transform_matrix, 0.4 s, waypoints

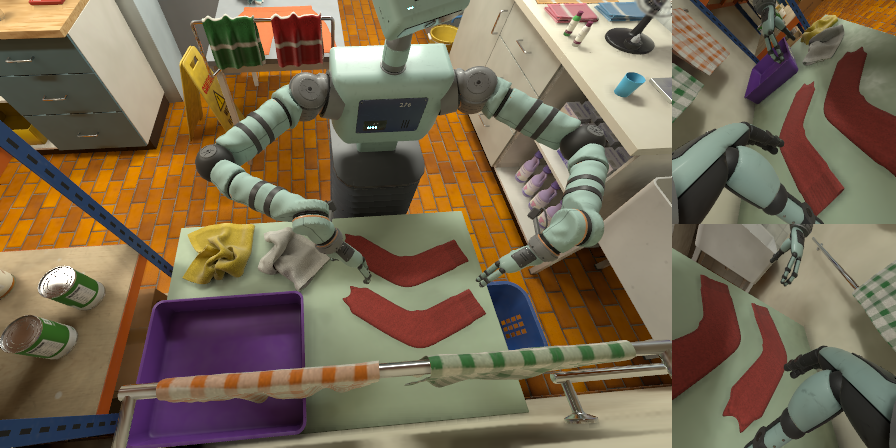R 502 -148 993, 0 0 -100, 59 81 0, 81, tips 13 -10 103, 18 89 104, 3 90 105. L 541 219 992, -1 0 -100, -38 93 0, 81, tips 13 10 103, 18 -89 104, 3 -90 105. Base. Camera 790 -212 1716, -50 5 -86, 8 100 1
right matrix: -0.811 0.585 0.002 0.502 0.585 0.811 0.003 -0.148 0.001 0.004 -1.000 0.993; gripper: 0.081; thumb: 0.013 -0.010 0.103; index: 0.018 0.089 0.104; middle: 0.003 0.090 0.105
left matrix: -0.926 -0.379 -0.005 0.541 -0.379 0.926 0.001 0.219 0.004 0.003 -1.000 0.992; gripper: 0.081; thumb: 0.013 0.010 0.103; index: 0.018 -0.089 0.104; middle: 0.003 -0.090 0.105
base: 0.000 0.000 0.000

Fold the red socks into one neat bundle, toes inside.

right matrix: -0.811 0.586 0.006 0.526 0.586 0.811 -0.001 -0.131 -0.006 0.002 -1.000 0.941; gripper: 0.069; thumb: 0.013 -0.002 0.104; index: 0.018 0.081 0.105; middle: 0.003 0.083 0.105
left matrix: -0.926 -0.377 0.000 0.568 -0.377 0.926 -0.007 0.208 0.003 -0.006 -1.000 0.942; gripper: 0.069; thumb: 0.013 0.002 0.104; index: 0.018 -0.081 0.105; middle: 0.003 -0.084 0.105
base: 0.001 0.000 0.001
